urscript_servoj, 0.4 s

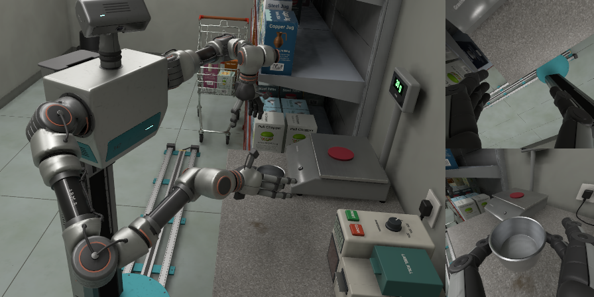R joints 51 30 -67 121 45 -36 105, 560 78 176, 33 90 -30, 94 -34 2, 76, tips 0 -50 145, 23 78 145, 0 43 146, -23 78 145. L joints 105 89 -92 130 -81 100 -63, 329 388 187, 0 1 -100, -25 -97 -1, 106, tips 0 63 145, 23 -61 146, 0 -60 146, -23 -61 146. Torso joints 741. Base. Camera 905 -940 855, -39 78 -49, 88 47 5
servoj([0.8935, 0.5223, -1.1744, 2.1157, 0.7792, -0.6252, 1.8375]) # right
rq_move(102) # right
set_thumb([0.000, -0.050, 0.145]) # right
set_index([0.023, 0.078, 0.145]) # right
set_middle([0.000, 0.043, 0.146]) # right
set_ring([-0.023, 0.078, 0.145]) # right
servoj([1.8400, 1.5527, -1.6094, 2.2664, -1.4199, 1.7446, -1.0925]) # left
rq_move(41) # left
set_thumb([0.000, 0.063, 0.145]) # left
set_index([0.023, -0.061, 0.146]) # left
set_middle([0.000, -0.060, 0.146]) # left
set_ring([-0.023, -0.061, 0.146]) # left
set_torso([0.741])
set_base([0.000, 0.000, 0.0000])

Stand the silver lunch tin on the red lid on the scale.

servoj([0.8942, 0.5274, -1.1738, 2.1135, 0.7863, -0.6195, 1.8338]) # right
rq_move(133) # right
set_thumb([0.000, -0.004, 0.133]) # right
set_middle([0.000, -0.022, 0.114]) # right
servoj([1.8394, 1.5409, -1.6097, 2.2655, -1.4180, 1.7431, -1.0818]) # left
set_middle([0.000, -0.061, 0.146]) # left
set_base([-0.030, 0.066, 0.1834])
